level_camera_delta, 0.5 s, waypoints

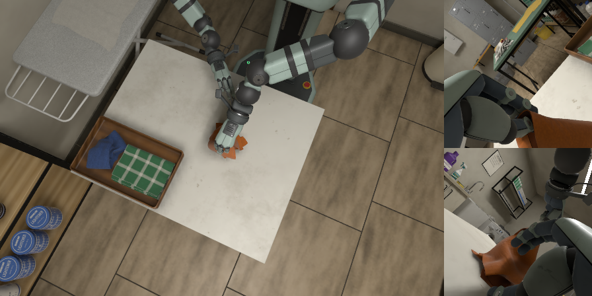R 21 1000 479, 25 70 -67, 13 -71 -69, 52, tips 12 7 104, 20 72 105, 6 72 105, -8 34 56. L -11 913 250, -14 95 -27, 43 30 85, 0, tips 13 -31 105, 22 -40 105, 5 -41 107, -8 -36 47. Base. Camera 1065, -1 96 27, 100 1 0

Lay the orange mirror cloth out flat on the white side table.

R484516434499494504502t500499500i500501500m500501500r500500500 L500500500t502476490i495510495m498513492r500500500 B500500500
